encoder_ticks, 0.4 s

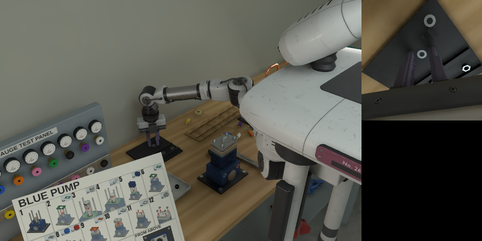R joints 38 95 -102 78 -83 80 -113, 843 -6 844, -1 -1 -100, -49 -87 1, 23. Torso joints 625. Base. Camera -176 713 1751, 64 -55 -54, -67 -74 -3
2484,3126,890,2930,1107,2959,765,23,625,0,0,2048

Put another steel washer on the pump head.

2483,3122,887,2929,1103,2954,766,12,625,0,0,2048
